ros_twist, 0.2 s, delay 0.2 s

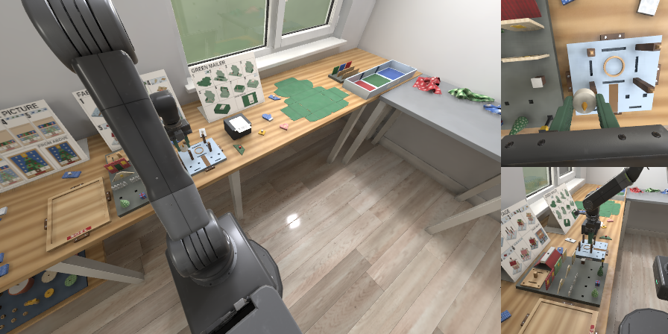R 532 -91 115, -1 0 -100, 1 -100 0, 34. Base. Camera -106 -41 706, 51 -33 -80, -54 -84 0

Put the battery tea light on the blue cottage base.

twist: {linear: {x: 0.055, y: -0.110, z: -0.163}, angular: {x: 0.00, y: 0.00, z: 0.00}}
gripper: {position: 0.026}
cmd_vel: {linear: {x: 0.000, y: 0.000}, angular: {z: 0.00}}
